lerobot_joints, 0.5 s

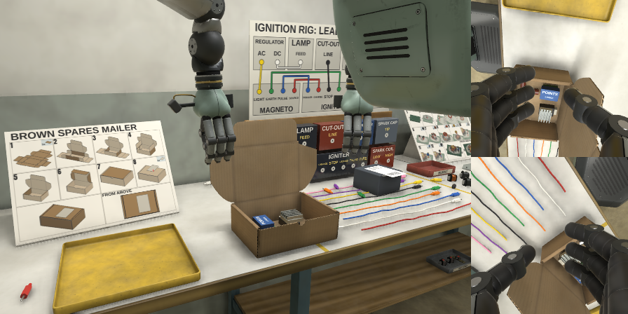R joints 106 43 -114 123 -72 3 23, 432 -194 225, -1 1 -100, -82 58 1, 32, tips 0 -24 144, 23 25 146, 0 25 146, -23 24 146. L joints 106 40 -114 115 -71 7 -14, 468 185 235, -2 -4 -100, 100 4 -2, 30, tips 0 24 144, 23 -24 146, 0 -24 146, -23 -23 146. Torso joints 843. Base. Camera -224 429 416, 89 -38 -25, -40 -92 -1
{"right_j1.pos": 105.8, "right_j2.pos": 42.8, "right_j3.pos": -114.3, "right_j4.pos": 123.1, "right_j5.pos": -72.2, "right_j6.pos": 2.9, "right_j7.pos": 23.4, "right_grip.pos": 25, "right_thumb_x.pos": 0.0, "right_thumb_y.pos": -24.3, "right_thumb_z.pos": 144.3, "right_index_x.pos": 23.0, "right_index_y.pos": 24.8, "right_index_z.pos": 146.4, "right_middle_x.pos": 0.0, "right_middle_y.pos": 25.0, "right_middle_z.pos": 146.4, "right_ring_x.pos": -23.0, "right_ring_y.pos": 23.5, "right_ring_z.pos": 146.2, "left_j1.pos": 106.2, "left_j2.pos": 40.4, "left_j3.pos": -113.5, "left_j4.pos": 115.5, "left_j5.pos": -71.5, "left_j6.pos": 7.0, "left_j7.pos": -13.9, "left_grip.pos": 24, "left_thumb_x.pos": 0.0, "left_thumb_y.pos": 24.5, "left_thumb_z.pos": 144.1, "left_index_x.pos": 23.0, "left_index_y.pos": -23.7, "left_index_z.pos": 146.3, "left_middle_x.pos": 0.0, "left_middle_y.pos": -23.6, "left_middle_z.pos": 146.2, "left_ring_x.pos": -23.0, "left_ring_y.pos": -23.4, "left_ring_z.pos": 146.3, "t1.pos": 842.6, "forward.pos": 0.0, "left.pos": 0.0, "turn_left.pos": 0.0}

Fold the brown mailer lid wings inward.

{"right_j1.pos": 105.8, "right_j2.pos": 31.4, "right_j3.pos": -115.7, "right_j4.pos": 97.1, "right_j5.pos": -66.9, "right_j6.pos": 18.4, "right_j7.pos": -21.4, "right_grip.pos": 25, "right_thumb_x.pos": 0.0, "right_thumb_y.pos": -25.3, "right_thumb_z.pos": 145.5, "right_index_x.pos": 23.0, "right_index_y.pos": 24.1, "right_index_z.pos": 146.3, "right_middle_x.pos": 0.0, "right_middle_y.pos": 24.4, "right_middle_z.pos": 146.4, "right_ring_x.pos": -23.0, "right_ring_y.pos": 24.2, "right_ring_z.pos": 147.2, "left_j1.pos": 103.3, "left_j2.pos": 31.5, "left_j3.pos": -114.3, "left_j4.pos": 93.6, "left_j5.pos": -67.2, "left_j6.pos": 18.3, "left_j7.pos": -27.2, "left_grip.pos": 25, "left_thumb_x.pos": 0.0, "left_thumb_y.pos": 25.5, "left_thumb_z.pos": 145.0, "left_index_x.pos": 23.0, "left_index_y.pos": -24.6, "left_index_z.pos": 146.3, "left_middle_x.pos": 0.0, "left_middle_y.pos": -23.7, "left_middle_z.pos": 147.1, "left_ring_x.pos": -23.0, "left_ring_y.pos": -24.4, "left_ring_z.pos": 146.2, "t1.pos": 842.2, "forward.pos": 0.0, "left.pos": 0.0, "turn_left.pos": 0.0}
